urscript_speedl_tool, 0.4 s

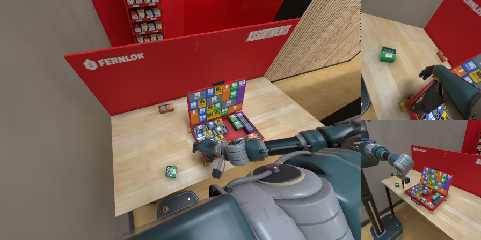R 112 614 205, 0 100 0, -77 0 64, 75, tips 15 2 124, 24 91 126, 7 92 126, -10 41 66, -21 39 59. Base. Head -20 55. Camera 713, 0 82 57, 100 0 0

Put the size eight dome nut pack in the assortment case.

speedl(in_tool([0.100, 0.058, 0.000, 0.00, 0.00, -1.26]), a=5)
rq_move(58)
set_thumb([0.000, 0.000, 0.000])
set_index([0.000, 0.000, 0.000])
set_middle([0.000, 0.000, 0.000])
set_ring([0.000, 0.000, 0.000])
set_little([0.000, 0.000, 0.000])
set_base([0.000, 0.000, 0.000])
set_head([0.00, 0.00])
